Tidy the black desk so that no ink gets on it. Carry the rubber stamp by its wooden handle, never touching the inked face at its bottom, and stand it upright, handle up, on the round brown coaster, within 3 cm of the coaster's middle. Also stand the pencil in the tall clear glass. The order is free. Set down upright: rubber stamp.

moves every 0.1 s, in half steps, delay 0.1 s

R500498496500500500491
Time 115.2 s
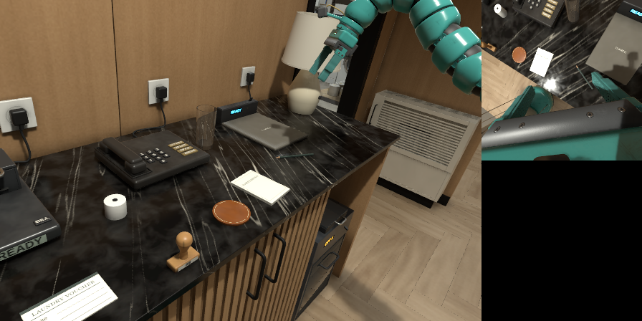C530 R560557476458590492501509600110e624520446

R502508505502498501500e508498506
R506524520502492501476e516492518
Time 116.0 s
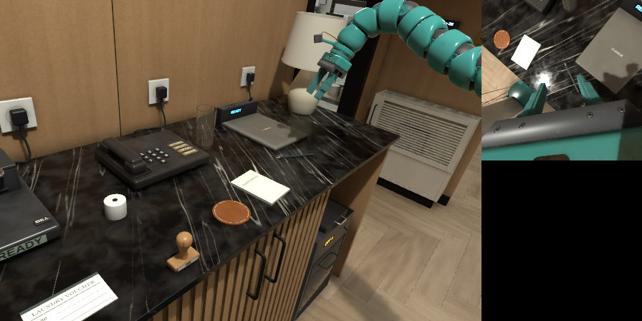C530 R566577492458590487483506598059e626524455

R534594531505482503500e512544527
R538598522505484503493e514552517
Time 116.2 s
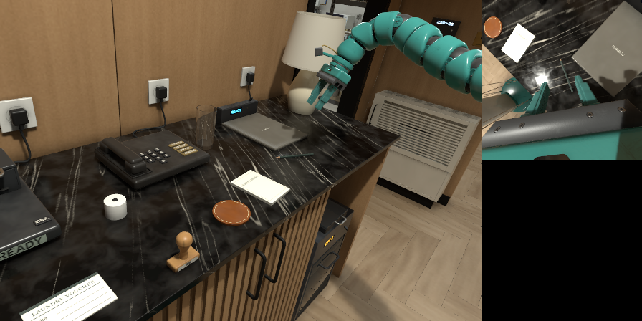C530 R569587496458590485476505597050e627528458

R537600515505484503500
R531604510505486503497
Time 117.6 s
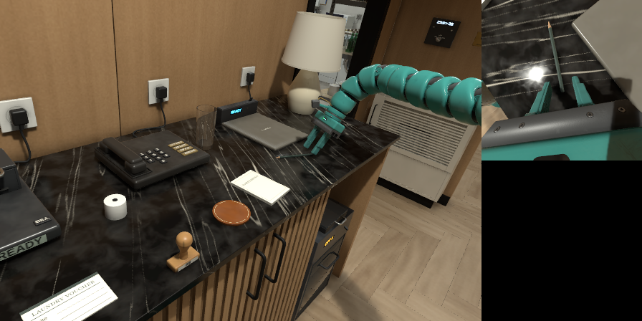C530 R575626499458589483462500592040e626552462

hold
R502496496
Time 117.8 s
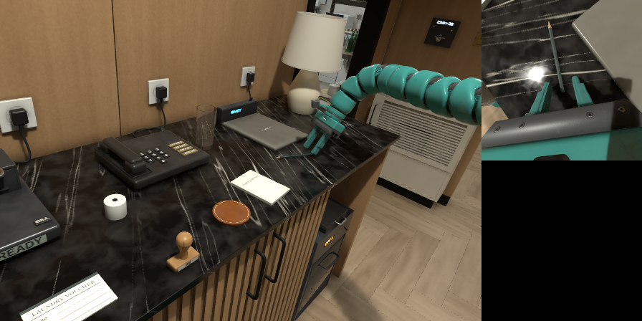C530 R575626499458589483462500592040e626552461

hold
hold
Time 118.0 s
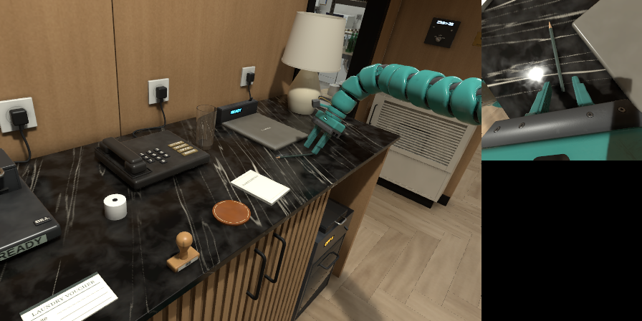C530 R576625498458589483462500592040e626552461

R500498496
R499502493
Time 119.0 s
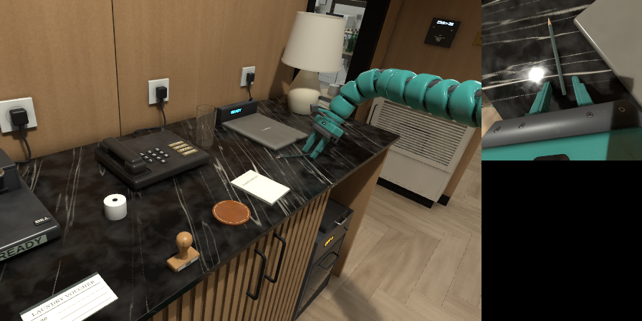C530 R575629497458589483463500593040e626554461

R502498496
hold
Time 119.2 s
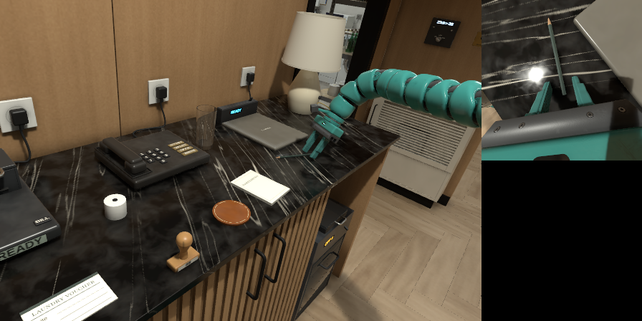C530 R575629497458589483463500593040e626555461

hold
hold
hold
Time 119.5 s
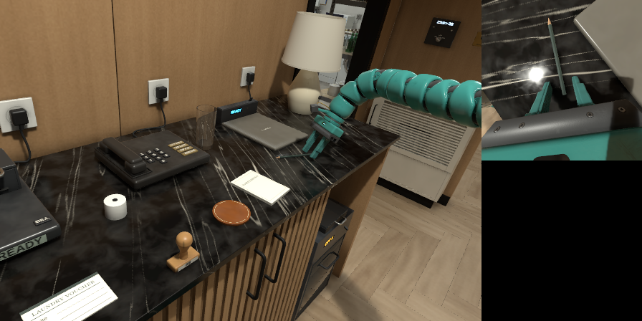C530 R575629497458589483463500593040e626554461

hold
R500496496
R500496496500500500460
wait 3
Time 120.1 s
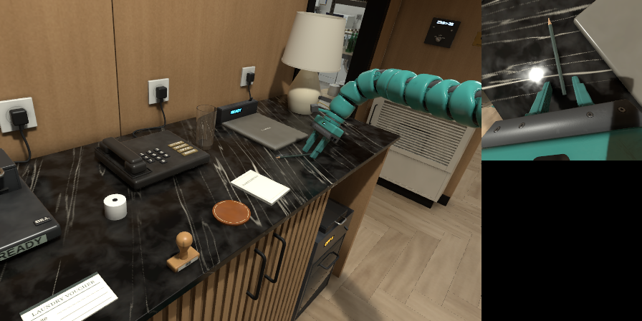C530 R575629497458589483463500593040e626554461

hold
hold
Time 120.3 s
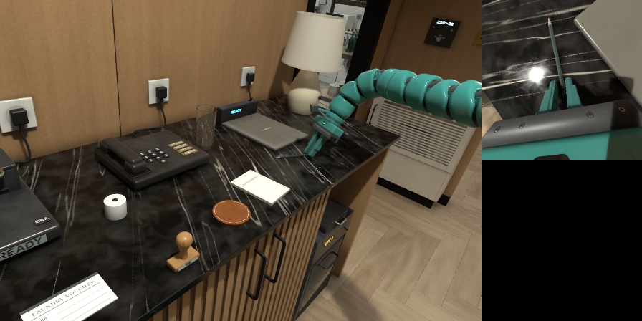C530 R575629497458589483463500593007e626554461

hold
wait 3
R497474497504498502500
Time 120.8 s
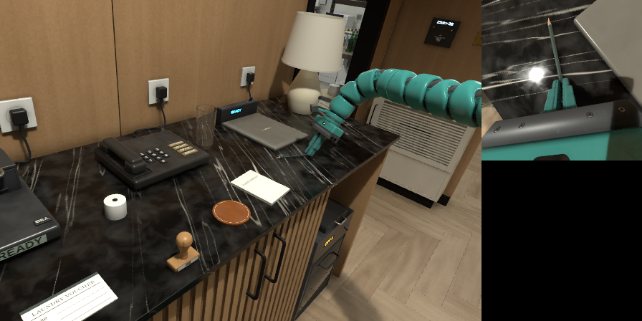C530 R575629497458589483462500593006e626554461

R493448497505494503500
R483426499512486503500
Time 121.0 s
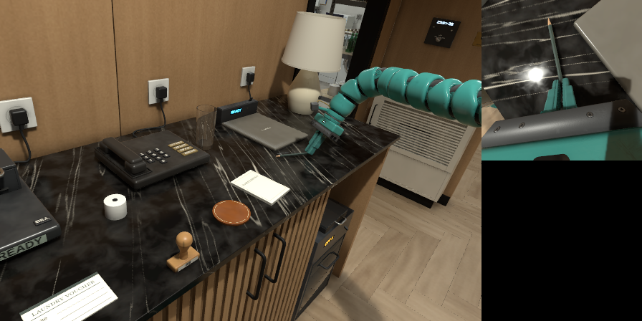C530 R574626497458589484462499592006e626553460

R470420499520478505500
R461424498523472506500
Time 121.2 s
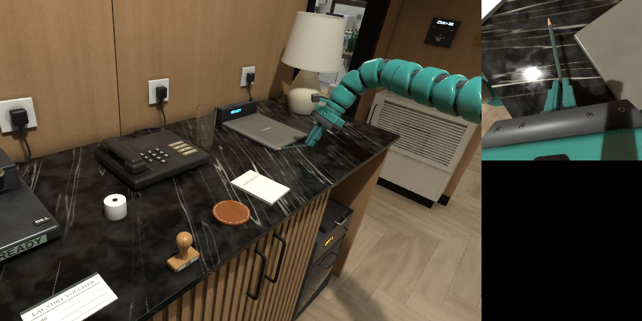C530 R572618498458590486456493590006e627549460

R460430497525472507500
R458436496525472507500
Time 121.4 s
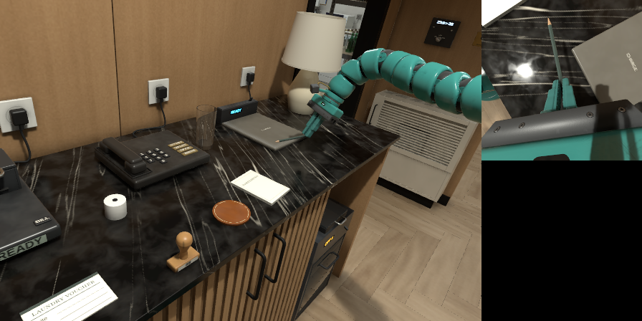C530 R568610498457590490447484583006e625546458

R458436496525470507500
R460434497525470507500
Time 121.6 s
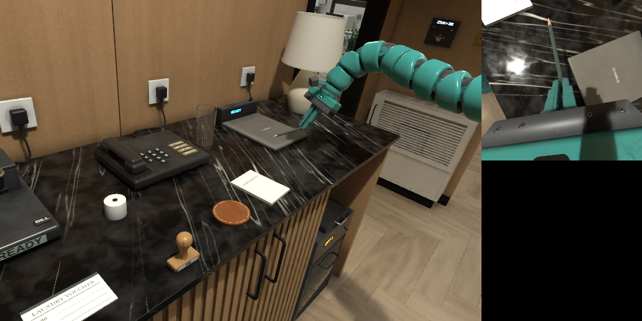C530 R563603498456590494439475575006e623543456

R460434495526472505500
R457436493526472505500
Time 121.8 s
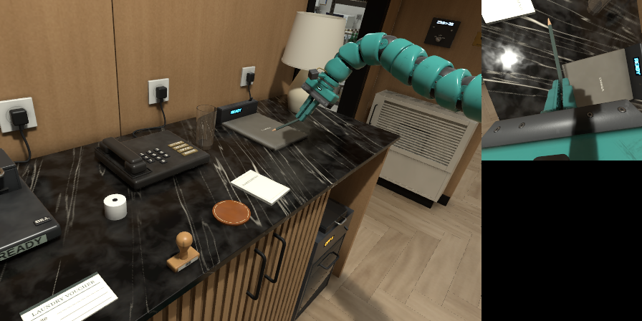C530 R559597498455589498432467566006e621541455

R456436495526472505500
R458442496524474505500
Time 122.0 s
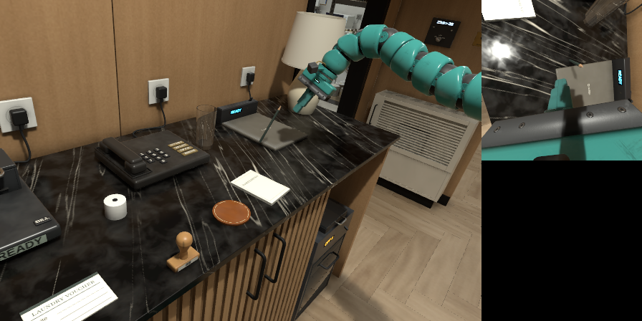C530 R555590498454589502426460555000e619538453

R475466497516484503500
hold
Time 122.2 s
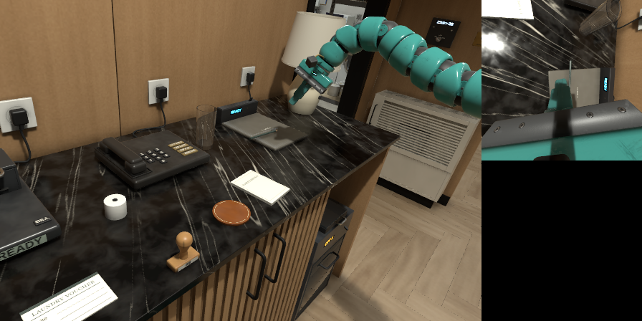C530 R550584498452588505422455544000e617535452

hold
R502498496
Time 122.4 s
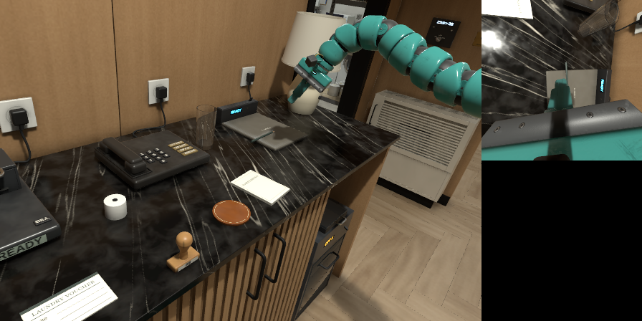C530 R550584498452587505422455543000e616535452

hold
R496504498503502499519
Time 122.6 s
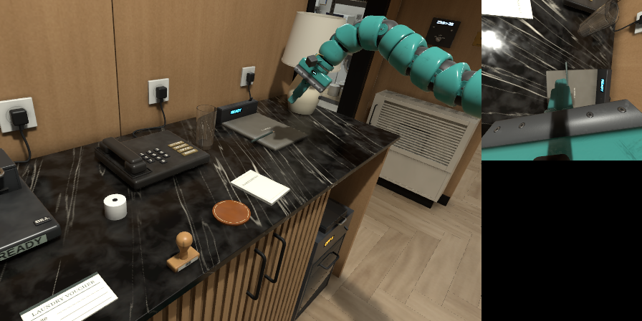C530 R550584498452587505422454543000e616535452

R491524500509504500500
R487534500513506500500e489530480
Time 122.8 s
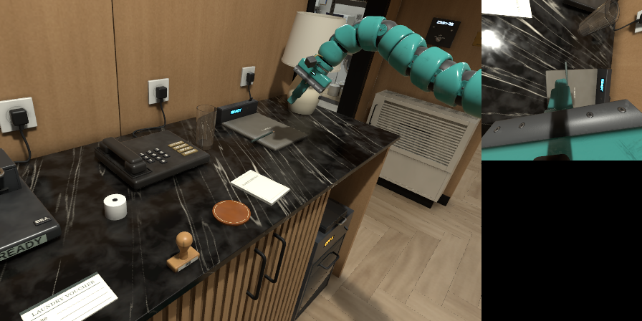C530 R550585498452587507423454543000e616535451

R487528499513506501500e492530479
R487522499511506501500e490524482
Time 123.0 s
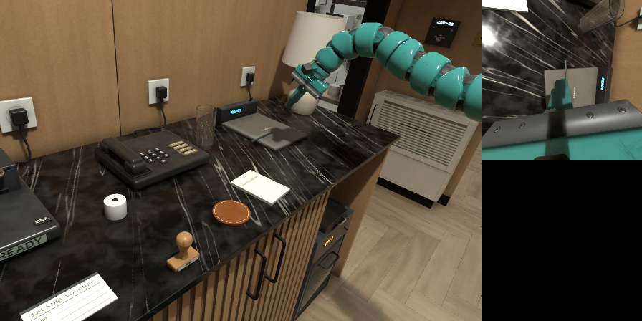C530 R548590499452587513424452543017e615539448

R492520498509504500500e491522485
R491518500509504500500e493516486
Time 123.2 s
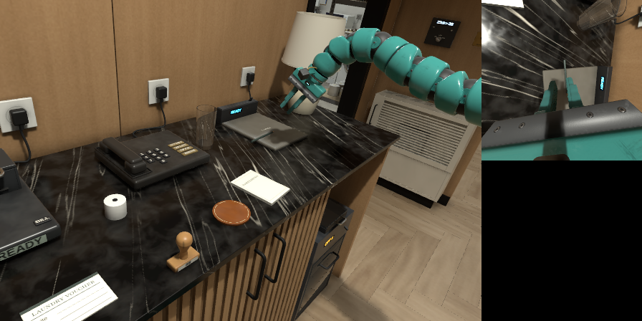C530 R547592499453587516424451543019e614540447

R489518499509504500500e492514490
R486516498511504501500e485526480
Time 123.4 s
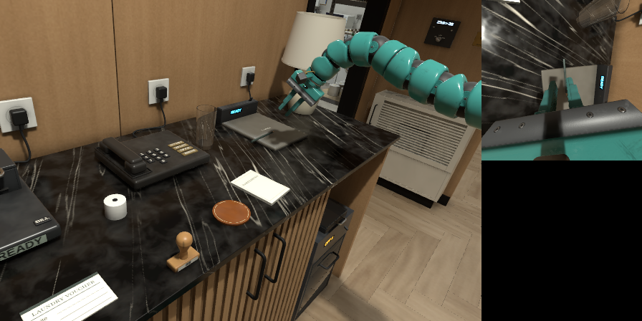C530 R546594499453586519425450542019e613542445

R489520499509504500500e471550471
R487528500512508499500e452568456
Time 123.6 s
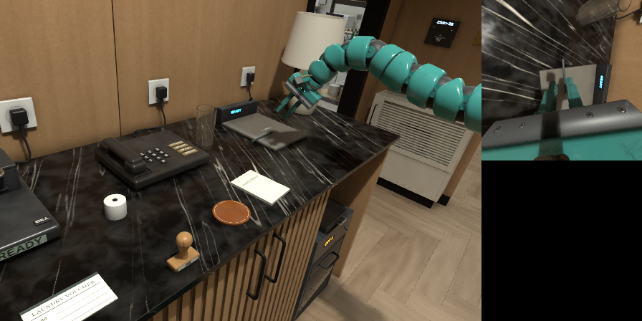C530 R545596499453585523425448541019e612544443

R482542501516512499500e442574445
R477546503519514498500e443566443
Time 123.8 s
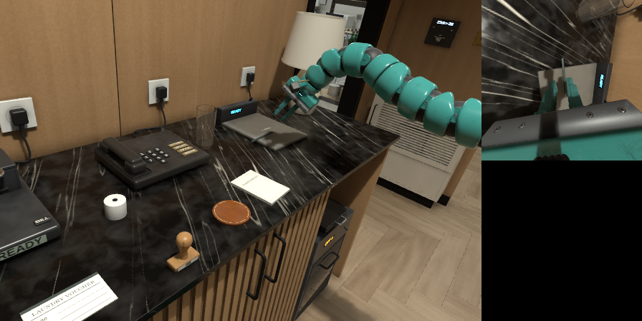C530 R543600500455585528426447542019e607551439

R473548501520516494500e436560444
R471544502523520489500e418560438
